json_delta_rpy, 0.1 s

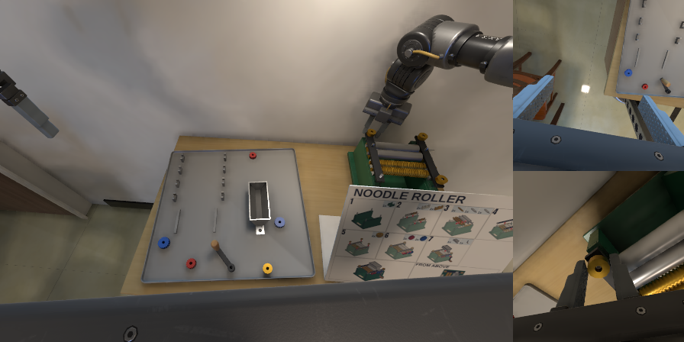R 605 -410 149, 0 0 -100, -57 -82 0, 30. L 420 400 395, 0 0 -100, -17 -98 0, 110. Base. Head -3 56. Camera 121 -4 667, 56 -3 -83, -5 -100 0

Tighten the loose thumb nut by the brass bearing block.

{"right": {"grip": 0.37}}
